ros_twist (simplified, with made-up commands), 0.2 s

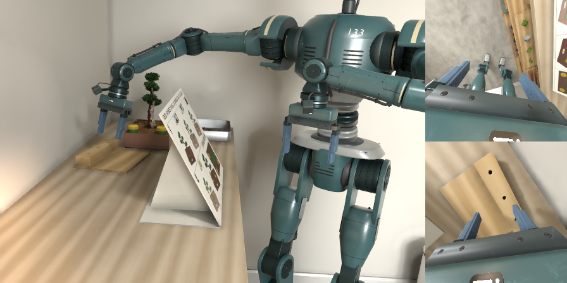R 413 -626 951, 24 -4 -97, 11 -99 7, 70. L 360 59 1019, 0 0 -100, 0 -100 0, 110. Base. Camera 1340 447 1317, -79 -55 -26, -58 81 5

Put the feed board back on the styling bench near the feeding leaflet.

right_twist: {linear: {x: 0.040, y: -0.071, z: -0.001}, angular: {x: 0.12, y: 0.14, z: 0.70}}
right_gripper: {position: 0.070}
left_twist: {linear: {x: 0.000, y: 0.000, z: 0.000}, angular: {x: 0.00, y: 0.00, z: 0.00}}
left_gripper: {position: 0.110}
cmd_vel: {linear: {x: 0.000, y: 0.000}, angular: {z: 0.00}}
